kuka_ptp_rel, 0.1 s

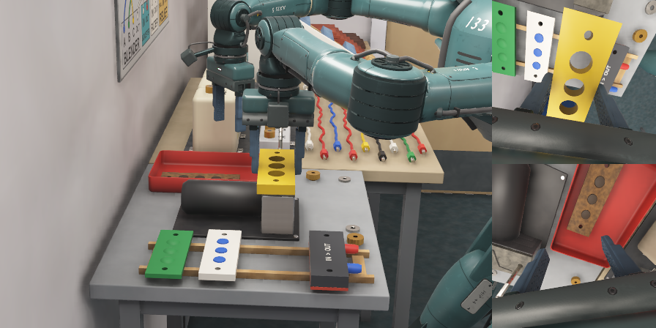R joints 94 36 -95 84 -86 88 14, 529 -186 149, 0 1 -100, 56 -83 0, 74. L joints 94 39 -88 107 -86 93 -22, 433 137 174, 0 0 -100, -100 0 0, 57. Torso joints 392. Base. Camera 432 1359 626, 4 -94 -35, -100 -5 1

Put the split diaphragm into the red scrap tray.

R: PTP_REL {A1 -0.67, A2 0.17, A3 1.66, A4 1.51, A5 -0.59, A6 1.17, A7 -2.46}
L: PTP_REL {A1 -2.74, A2 1.11, A3 -1.81, A4 0.14, A5 -3.07, A6 -2.81, A7 -0.91}
L: GRIP(47.3)
SET_torso({t1 5.5})
